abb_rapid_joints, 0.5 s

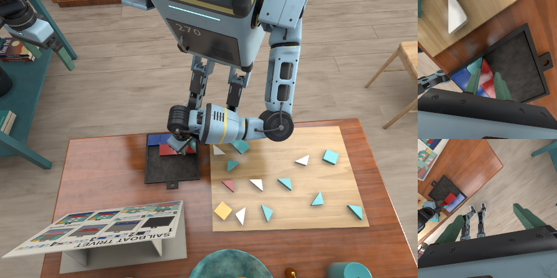R joints 137 54 -88 101 109 -107 51, 461 -294 408, 0 0 -100, 0 -100 0, 110. L joints 70 20 -68 102 51 -101 143, 425 65 47, 1 1 -100, 96 -29 1, 30. Torso joints 439. Camera 748 328 918, -40 -20 -89, -41 91 -2
T_ROB_R: MoveAbsJ [136.8,53.5,-88.3,101.4,108.7,-107.3,51.0], vmax, fine, tool0;
T_ROB_R: g_MoveTo 110.0;
T_ROB_L: MoveAbsJ [70.2,20.5,-67.9,102.4,51.0,-101.4,143.1], vmax, fine, tool0;
T_ROB_L: g_MoveTo 30.4;
Set_torso [439.1];

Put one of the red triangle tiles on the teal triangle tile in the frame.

T_ROB_L: MoveAbsJ [69.3,20.3,-68.5,101.6,50.0,-100.2,142.7], vmax, fine, tool0;
T_ROB_L: g_MoveTo 25.6;
